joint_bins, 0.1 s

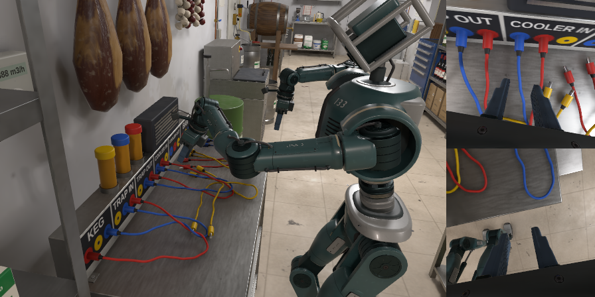R joints 75 102 -74 138 89 -82 36, 290 -376 140, 14 1 -99, 0 -100 -1, 32. L joints 77 4 -75 70 53 -84 52, 595 -34 119, 41 -6 -91, -16 -99 -1, 32. Torso joints 439. Base. Camera 273 1003 647, 16 -90 -42, -98 -19 3

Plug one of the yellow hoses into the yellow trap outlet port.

128 128 128 128 128 128 128 75 126 118 127 120 126 131 125 75 128 128 128 128
